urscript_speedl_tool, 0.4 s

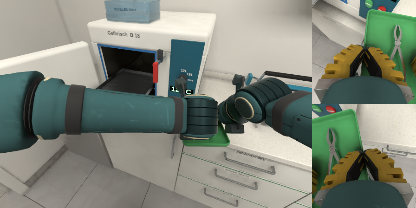R 204 317 325, 5 80 60, 100 0 -8, 0. L 77 316 323, 2 70 71, 100 -1 -2, 0. Camera 525, 0 63 78, 100 0 0

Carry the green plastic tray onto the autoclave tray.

speedl(in_tool([0.039, -0.214, -0.012, 0.28, -0.02, -0.37]), a=5) # right
rq_move(255) # right
speedl(in_tool([0.008, -0.207, -0.043, 0.36, 0.02, -0.34]), a=5) # left
rq_move(255) # left
